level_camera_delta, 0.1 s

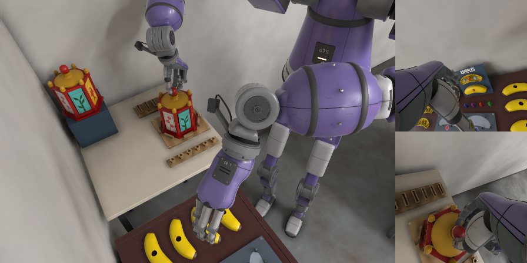R -142 646 780, -16 94 -31, 44 34 83, 23, tips 14 27 124, 24 65 125, 6 65 125, -10 40 65. L -7 516 259, 0 100 0, 58 0 82, 96, tips 15 12 123, 21 -106 124, 4 -106 125, -13 -107 122. Base. Camera 1632, -6 75 66, 100 8 0

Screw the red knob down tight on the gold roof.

R501500499500557500484t503522492i498489496m500491497r500500497 L500500500 B500500500
